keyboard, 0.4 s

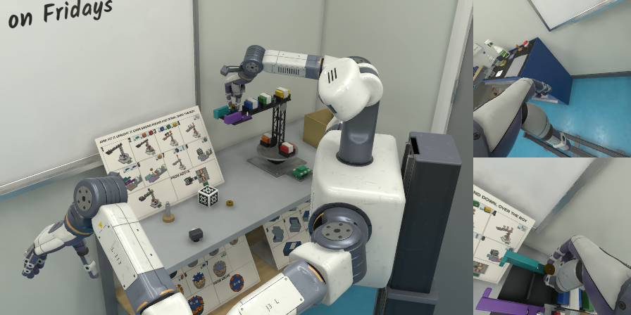R -2 746 1736, 0 100 0, -52 0 86, 9, tips 12 29 125, 18 62 126, 6 45 70, -10 41 62, -21 41 56. L -332 707 814, 0 100 0, 98 0 -19, 96, tips 15 12 123, 21 -106 124, 4 -106 125, -13 -107 122, -28 -104 102. Base. Camera 1039, 1 48 87, 100 -1 0

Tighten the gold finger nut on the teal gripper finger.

R> z6 thumb -2 -19 4 index -3 19 4
